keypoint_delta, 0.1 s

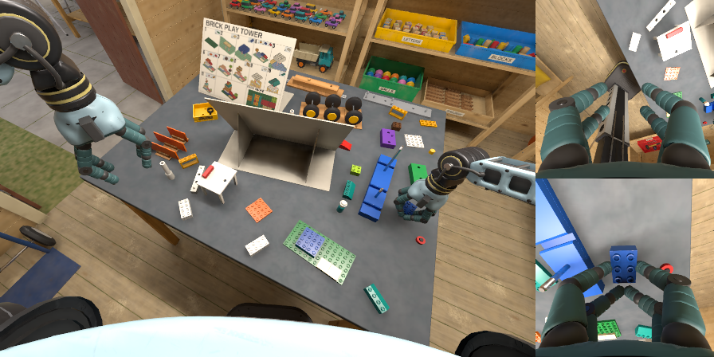R 415 608 286, -6 100 -6, 70 0 -71, 26, tips 19 -22 131, 19 20 131, -19 6 127, -19 -7 127. L -268 335 257, 5 99 -9, 81 1 58, 44, tips 18 30 131, 19 -31 131, -19 -30 131, -19 30 131. Base. Head 4 56. Camera 1465, 0 83 56, 100 0 0

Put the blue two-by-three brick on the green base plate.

R461461483511501476503501516t500509498i500484495m500501500r500501499 L500500500496500497503500502t500500500i500500500m500499500r500500500 B500500500
